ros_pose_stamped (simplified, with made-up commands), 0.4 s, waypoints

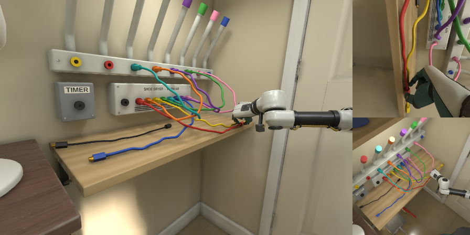R 432 -584 803, -2 -79 -61, 99 -11 11, 8, tips 15 30 124, 16 64 125, 6 43 74, -10 40 66, -21 39 60. Base. Camera 406 255 979, 39 -90 -20, -92 -40 3
pose: {position: {x: 0.4316, y: -0.5838, z: 0.8029}, orientation: {x: 0.684, y: 0.582, z: -0.293, w: 0.329}}
gripper: {position: 0.0084}
thumb: {thumb_x: 0.0152, thumb_y: 0.0303, thumb_z: 0.1242}
index: {index_x: 0.0157, index_y: 0.0644, index_z: 0.1253}
middle: {middle_x: 0.0064, middle_y: 0.0430, middle_z: 0.0743}
ring: {ring_x: -0.0096, ring_y: 0.0401, ring_z: 0.0661}
little: {little_x: -0.0213, little_y: 0.0389, little_z: 0.0599}
base: {forward: 0.0000, left: 0.0000, turn_left: 0.000}

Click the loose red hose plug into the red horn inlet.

pose: {position: {x: 0.4366, y: -0.5903, z: 0.7929}, orientation: {x: 0.678, y: 0.591, z: -0.307, w: 0.311}}
gripper: {position: 0.0113}
thumb: {thumb_x: 0.0152, thumb_y: 0.0279, thumb_z: 0.1246}
index: {index_x: 0.0155, index_y: 0.0659, index_z: 0.1257}
middle: {middle_x: 0.0064, middle_y: 0.0431, middle_z: 0.0748}
ring: {ring_x: -0.0096, ring_y: 0.0400, ring_z: 0.0665}
little: {little_x: -0.0211, little_y: 0.0390, little_z: 0.0604}
base: {forward: 0.0005, left: 0.0003, turn_left: 0.000}
